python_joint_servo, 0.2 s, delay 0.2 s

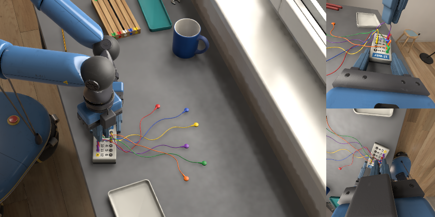R joints -10 39 61 0 -100 38, 645 -112 96, 0 -1 -100, -46 -89 0, 10. L joints -11 19 55 73 -48 89, 619 -50 21, 44 -81 -39, -88 -47 0, 60. Torso joints 695. Camera 1061 -761 1205, -22 57 -79, 90 44 6
right.servo_j([-0.182, 0.680, 1.061, -0.005, -1.743, 0.659])
right.gripper.move(0.010)
left.servo_j([-0.188, 0.339, 0.956, 1.278, -0.845, 1.549])
left.gripper.move(0.060)
torso.move(0.695)

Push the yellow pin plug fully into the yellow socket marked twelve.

right.servo_j([-0.203, 0.705, 1.012, 0.001, -1.715, -0.112])
left.servo_j([-0.193, 0.347, 0.934, 1.252, -0.836, 1.559])
left.gripper.move(0.050)
